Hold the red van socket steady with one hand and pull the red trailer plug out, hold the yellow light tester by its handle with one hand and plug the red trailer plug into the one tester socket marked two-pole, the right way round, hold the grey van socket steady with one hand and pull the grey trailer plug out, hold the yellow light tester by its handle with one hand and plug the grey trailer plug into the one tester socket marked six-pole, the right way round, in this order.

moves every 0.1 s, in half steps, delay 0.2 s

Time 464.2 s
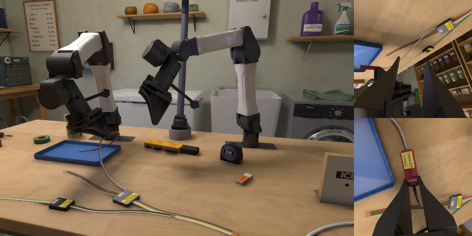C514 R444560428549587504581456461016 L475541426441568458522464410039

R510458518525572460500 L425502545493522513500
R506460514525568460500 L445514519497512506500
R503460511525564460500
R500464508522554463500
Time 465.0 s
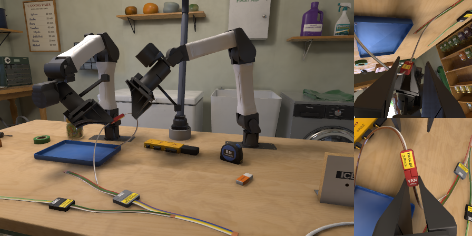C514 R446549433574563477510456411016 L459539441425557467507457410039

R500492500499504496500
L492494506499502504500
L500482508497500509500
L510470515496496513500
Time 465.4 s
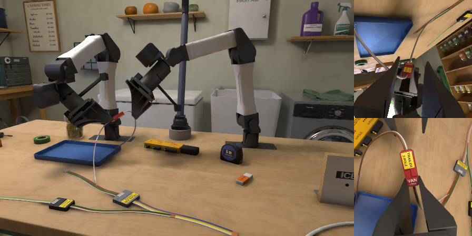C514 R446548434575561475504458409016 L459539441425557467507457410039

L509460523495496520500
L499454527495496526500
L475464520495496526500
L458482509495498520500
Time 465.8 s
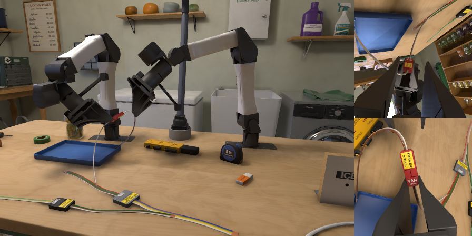C514 R446548434575561475504458409016 L459536443423553464511456411039

L452504495
L449528484
L448534482
R503492500 L450526482499500501500
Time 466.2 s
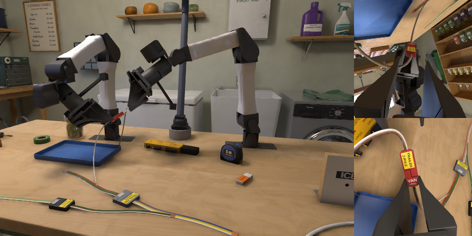C514 R446548434575561475504458409016 L456531445418543462517455412039

L463512483499500501500
hold
hold
hold
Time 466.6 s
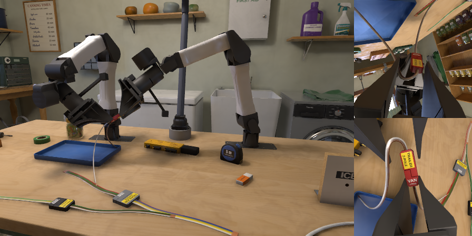C514 R446548433575561475504458409016 L448538443418544462516454412039

hold
L504486501
L518476510500498503500
L536464515
L548454517499498504500
L551454516
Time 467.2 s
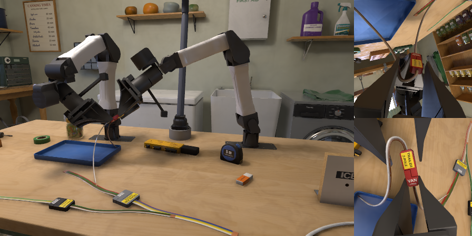C514 R446548433575561475504458409016 L448537443418543462516454412039

L545462514499498504500
L535478507
L523490503
hold
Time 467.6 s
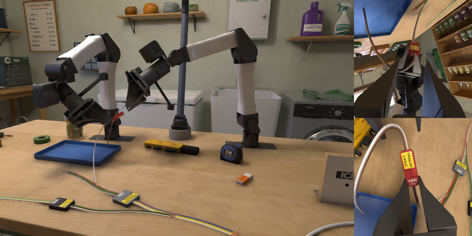C514 R446548433575561475504458409016 L455530446417541462517455413039

hold
hold
hold
hold
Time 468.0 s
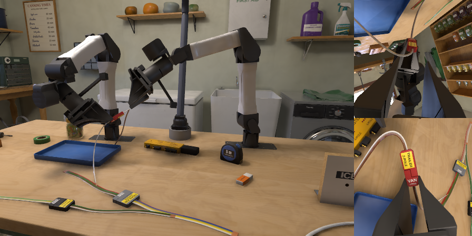C514 R446548433575561475504458409016 L456529446417541462518454413039

hold
hold
L496498507501500496500
L486496511501500493500
L476492510
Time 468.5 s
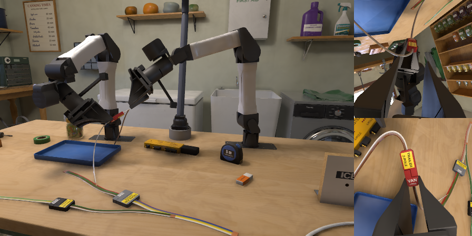C514 R446548433575561475504458409016 L456529446417541462518454413039

L473492504
L473500496500500500500
L472506489499500501500
L470514485
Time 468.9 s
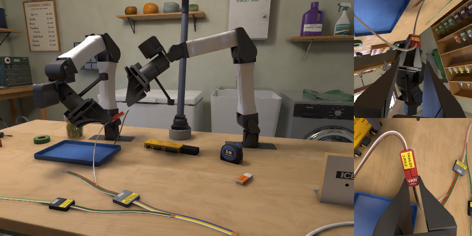C514 R446548433575561475504458409016 L453527447418543462516454413039

L469518480
L474528478499500499500
L481538476
L487538479499500499500
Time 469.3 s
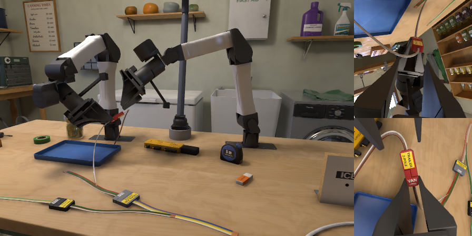C514 R446548433575561475504458409016 L449531445418543462516454413039

L491536480
L496532487
L498528490
L499524493
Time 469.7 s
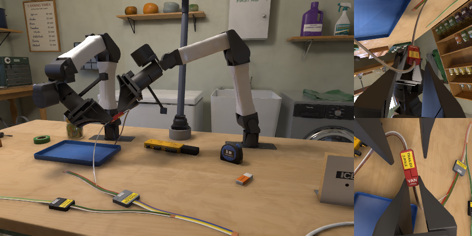C514 R446548433575561475504458409016 L447534442418542462517454413039

hold
hold
L500518497
hold
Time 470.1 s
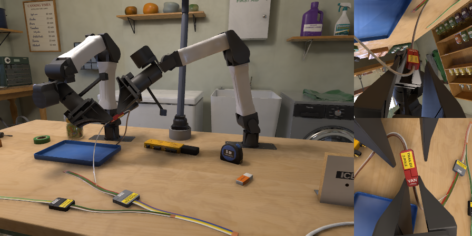C514 R446548433575561475504458409016 L447535442418542462517454413039

L501514499499500499500
L503512500500500500500
hold
L504510496499498501500
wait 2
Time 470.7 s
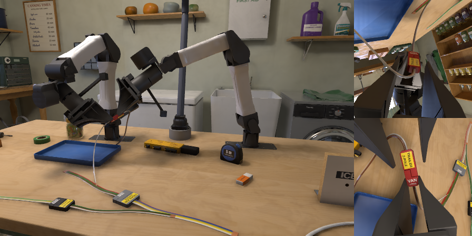C514 R446548433575561475504458409016 L447536442418542462517454413039

hold
hold
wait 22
L503500497500498500461
hold
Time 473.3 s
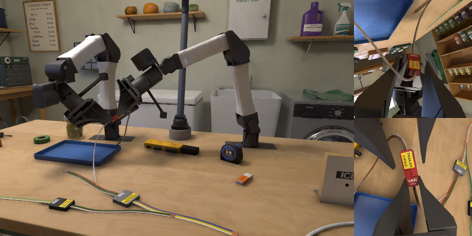C514 R446548433575561475504458409016 L447537442418542461517453413039

hold
L503500500500500500500
hold
hold
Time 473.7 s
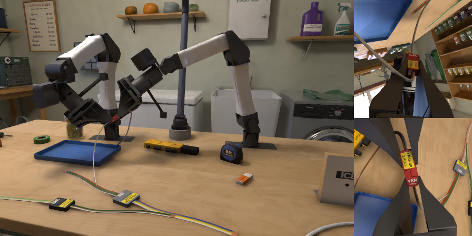C514 R446549433575561474504458409016 L447537442418541461518453413017

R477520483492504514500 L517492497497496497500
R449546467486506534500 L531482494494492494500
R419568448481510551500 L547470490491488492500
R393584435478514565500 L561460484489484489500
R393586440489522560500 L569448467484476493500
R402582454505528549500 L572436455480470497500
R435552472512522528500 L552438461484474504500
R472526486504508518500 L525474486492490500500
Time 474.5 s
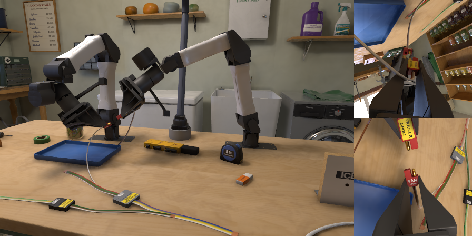C514 R438555429563571468505456410016 L452535439422542454522449417017

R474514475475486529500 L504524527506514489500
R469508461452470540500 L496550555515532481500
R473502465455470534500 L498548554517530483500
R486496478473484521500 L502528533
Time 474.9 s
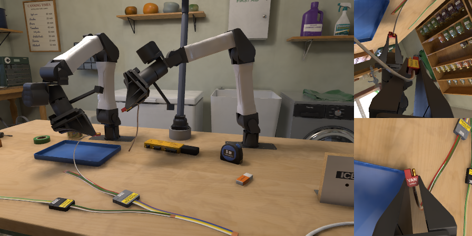C514 R432560426553577465509454411016 L455531438423541451524447418017

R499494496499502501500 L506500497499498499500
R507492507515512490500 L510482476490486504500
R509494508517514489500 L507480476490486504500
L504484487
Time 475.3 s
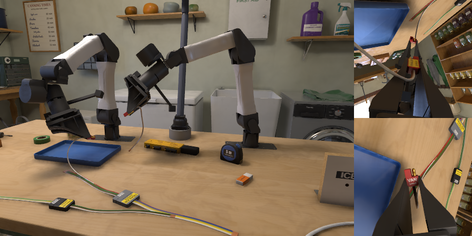C514 R430561423549578460521445419016 L455535443421547460514451414017

R503496500
hold
R503496500500498500500 L501488493
R504496496499488507500 L515486476494504494500
R504494490495476517500 L531486454490508485500
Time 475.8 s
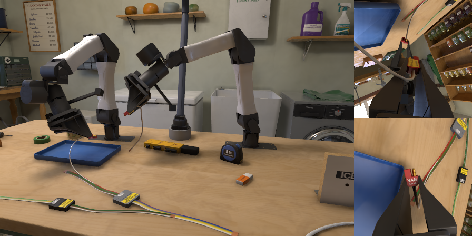C514 R431560424550578463514450414016 L456534440424545454519448417017

R507488476486458528500 L559484423486514469500
R508484466482444536500 L581480400483520458500
R508484457479434544500 L602474387484526451500
R508484452478428545500 L618474386487530448500
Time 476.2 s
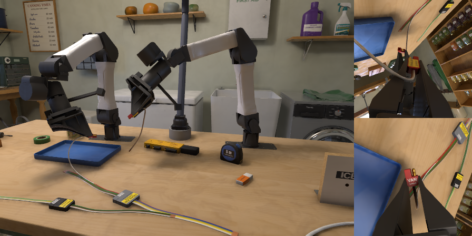C514 R432559422547582467532449420016 L462535431428553456507442419017

R508482449476424547500 L632472394491534449500
R512478448476422547500 L643470408497538452500
R516474446478420545500 L656468429502542458500
R522470446479422547500 L662468452507544465500
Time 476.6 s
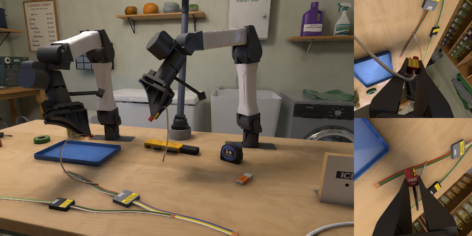C514 R432557415538588472568453444016 L478533414438569462479439424017

R528470443481422545500 L667466479511546474500
R532470445479422544500 L658464501514544486500
R535468445479420544500 L629462517513536496500
R538466444481420545500 L594462522509528503500
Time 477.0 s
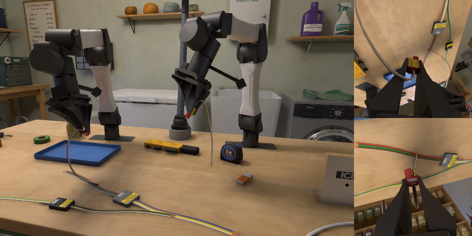C514 R436551405524594475596474494016 L509530403449584482443452433017

R545462446481420545500 L554470519504516504500
R550460449481420545500
R556458454481420545500
R559458460483420545500
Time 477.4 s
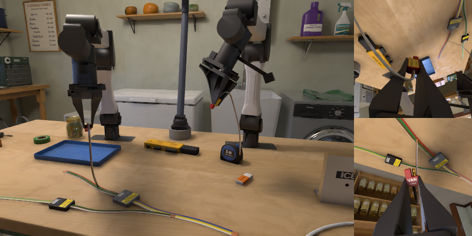C514 R442545395511595471591502541016 L524526405448586496433457440017

R563468467488420547500
R563490475496424547500
R542546497516438544500
R516604518537456536500
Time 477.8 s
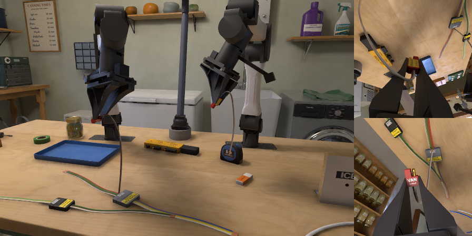C514 R452538388501593464560528575016 L524526405449586496433457439017

R490640541551476528500
R472652560557490522500
R465642564552496515500
R462624558543500511500
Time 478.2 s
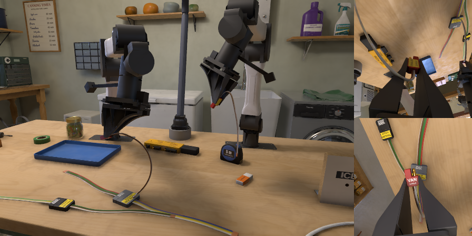C514 R454553391490598482535520592016 L524526405449586496433457439017

R464598543530502507500
R469576529518502504500
R473562519
R476558516
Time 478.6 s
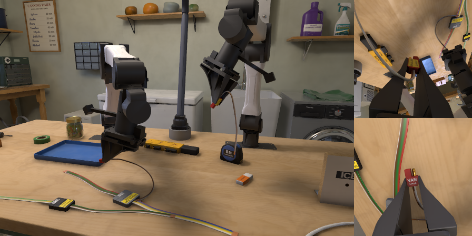C514 R449572400484599504534502594016 L524526405449586496433457439017

R475552517
R478540514
R483520509499500499500
hold
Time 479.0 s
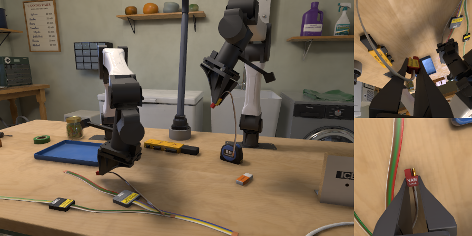C514 R445582403483598508534498594016 L524526405449586496433457439017

R496494499
hold
hold
hold
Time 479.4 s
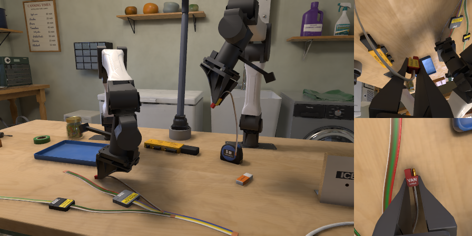C514 R444585404483598509534497594016 L524526405449586496433457439017

hold
hold
hold
hold
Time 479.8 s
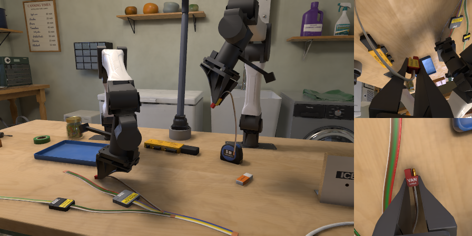C514 R444585404483598509534497594016 L524526405449586496433457439017

hold
hold
hold
R497490497496500499514
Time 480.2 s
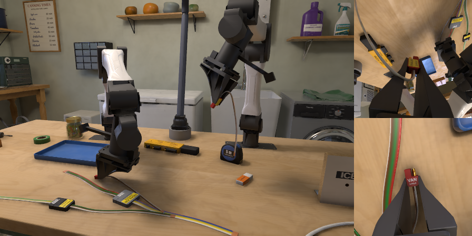C514 R444585404483598509534497594016 L524526405448586496433457439017

hold
hold
hold
hold
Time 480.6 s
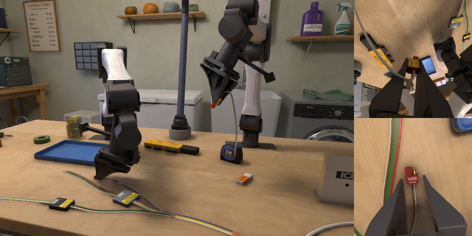C514 R444585404483598509534498594030 L524526405448586496433457439017

hold
R507466496496500499531
R521438496494502497500
R545412502489504492500
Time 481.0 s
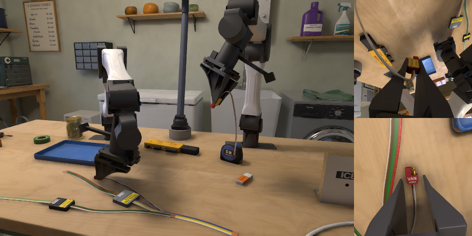C514 R444585404483598509534498594041 L524526405448586496433457439017

R578402518481504487500
R611420544477504480500
R635446568476506476500
R638468591477508472500
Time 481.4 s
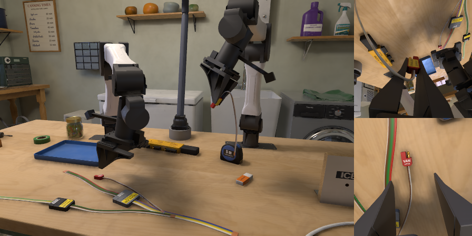C514 R452573406487599503536502593061 L524526405448586496433457439017

R631480606480508469500
R620482620484508465500
R610480628487508462500
R606482638491506460500
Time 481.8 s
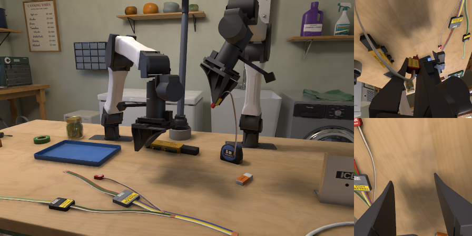C514 R476568420503599490540508591061 L524526405448586496433457439017

R599488642495504459500
R588500639501504459500
R572514627505502463500
R553534591507500476500
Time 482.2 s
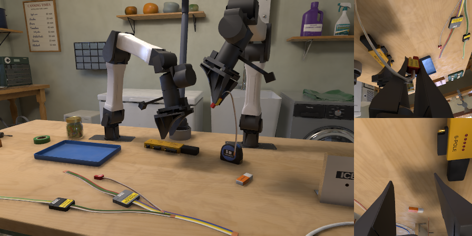C514 R494565442525596484545503589061 L524526405448586496433457439017

R537550556507500487500
R521540529
hold
hold
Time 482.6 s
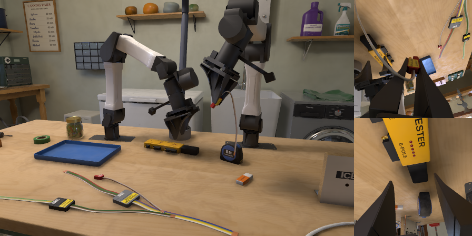C514 R503571456537592486546494589061 L524526405448586496433457439017

hold
R509526506
R518540501504498501500
R525552497
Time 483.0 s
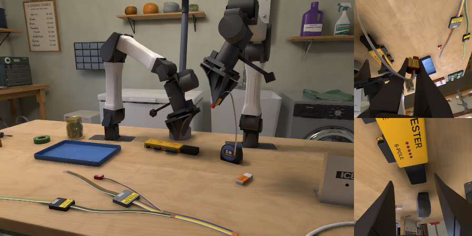C514 R504572456539591486546494589061 L524526405448586496433457439017

R527558496503498500500
R524558496
R521554498
R514540503
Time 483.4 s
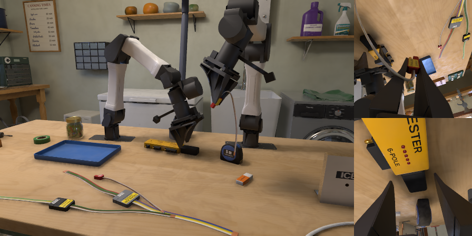C514 R508579455539591487545493589061 L524526405448586496433457439017

hold
hold
hold
R499512507503500500460
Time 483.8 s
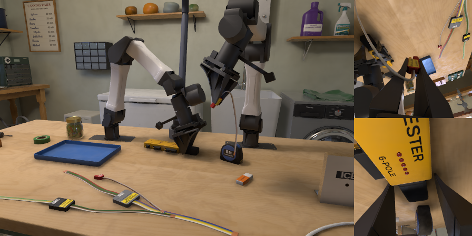C514 R511584454539591487545493589061 L524526405448586496433457439017

R499512507503500500460
R499510507501500501460
R500508506501500501464
R500508506
hold
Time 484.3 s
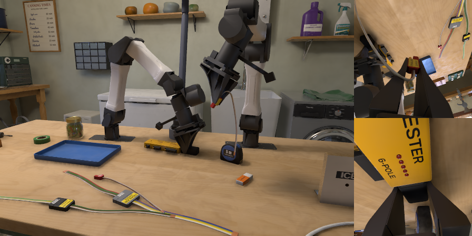C514 R511584454539591487545493589036 L524526405448586496433457439017

hold
R504484507499490499500
R507462507496478499500
R509464506492460500500
R514468500486444500500
R521466493473436496500
R524462487463436492500
